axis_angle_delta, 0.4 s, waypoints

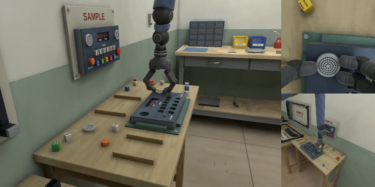R 141 -808 51, 1 0 -100, -25 97 0, 35, tips 0 -30 160, 15 27 160, -15 27 160. Base. Camera 1023 -329 404, -78 -53 -34, -55 83 -2

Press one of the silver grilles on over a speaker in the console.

position: 0.0 0.1 -1.6; rotation: -1.00 -0.02 -0.04 0.1; gripper: 2.0; thumb: 0.0 1.9 -1.0; index: 0.0 -1.6 -0.7; middle: 0.0 -1.6 -0.7
base: 0.0 0.0 0.0
